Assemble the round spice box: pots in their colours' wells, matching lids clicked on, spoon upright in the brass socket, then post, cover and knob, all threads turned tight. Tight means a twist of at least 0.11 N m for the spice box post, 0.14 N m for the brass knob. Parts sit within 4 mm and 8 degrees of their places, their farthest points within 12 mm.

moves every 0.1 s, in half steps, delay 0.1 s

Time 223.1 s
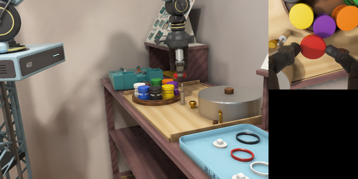C515 R543566562501600501512499599048t500463676i530594676m500534678r470601674e467412539

R451494528501462503500r500498501
R452494531502460501500
R451496528500462500500
R453500529500462500500
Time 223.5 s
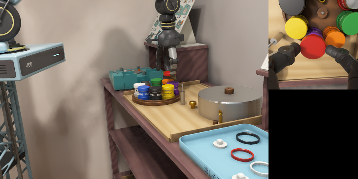C515 R532564569501600501480499598048t500463676i530594676m500534678r470600675e463408538

R454500532500462500500
R453502529501462503500
R451504528501462503500
R451506528500462500500
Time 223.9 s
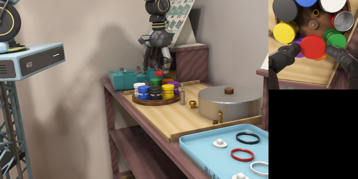C515 R522564575500600501455499589048t500463676i530594676m500534678r470599675e460405538

R453508529500462500500
R452510531500462500500
R455514531502462501500e494498513
R457516527502464501500e496500514
